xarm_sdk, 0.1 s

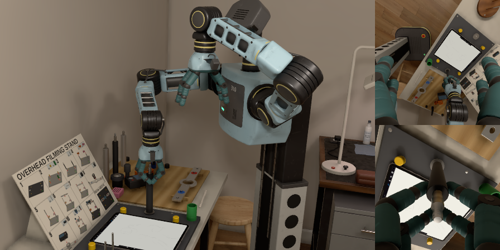R 394 -31 156, -1 -1 -100, -100 9 0, 17, tips 19 -17 130, 19 17 130, -19 5 126, -19 -4 126. L 312 236 512, 0 0 -100, 100 0 0, 112, tips 19 66 131, 19 -66 131, -19 -66 131, -19 66 131. Base. Camera 753 1418 820, -31 -91 -29, -95 31 4
right.set_servo_cartesian([394.0, -31.2, 155.9, 179.7, -0.4, -95.4])
right.set_gripper_position(132)
right.move_thumb(19.0, -16.7, 129.8)
right.move_index(18.6, 16.9, 130.3)
right.move_middle(-18.6, 5.3, 125.8)
right.move_ring(-18.6, -4.3, 125.5)
left.set_servo_cartesian([312.2, 236.3, 512.1, -179.9, 0.2, 90.0])
left.set_gripper_position(850)
left.move_thumb(18.6, 66.1, 131.0)
left.move_index(18.6, -66.1, 131.0)
left.move_middle(-18.6, -66.1, 131.0)
left.move_ring(-18.6, 66.1, 131.0)
base.move(0.0, 0.0, 0.0)

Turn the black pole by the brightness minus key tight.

right.set_servo_cartesian([404.2, -35.2, 156.4, 180.0, -0.1, -130.2])
right.set_gripper_position(18)
right.move_thumb(18.6, 11.6, 114.4)
right.move_index(18.6, -23.2, 103.3)
right.move_middle(-18.6, -21.3, 106.6)
right.move_ring(-18.6, 20.9, 106.6)
left.set_servo_cartesian([312.1, 236.2, 512.2, -179.9, 0.1, 90.0])
base.move(0.1, 0.2, 0.0)
